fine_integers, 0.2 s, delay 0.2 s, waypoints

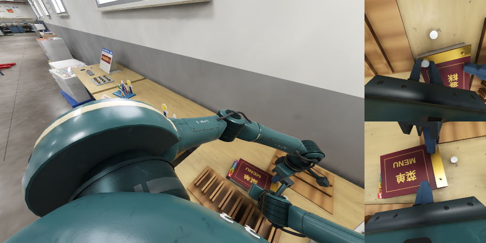R 459 68 45, 57 21 -80, 35 -94 0, 0. L 571 66 49, 1 0 -100, -99 16 -1, 20. Base. Head 59 40. Camera 73 73 601, 40 65 -64, 86 -52 0
45877,6820,4522,-28354,-5082,-9507,0,57051,6631,4851,-20274,23875,-51,2032,0,0,0,10260,7005

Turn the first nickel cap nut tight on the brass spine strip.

45936,6800,4325,-28364,-5080,-9476,0,56991,6522,4858,-13964,28065,-95,0,-6,-13,-3,10245,7001
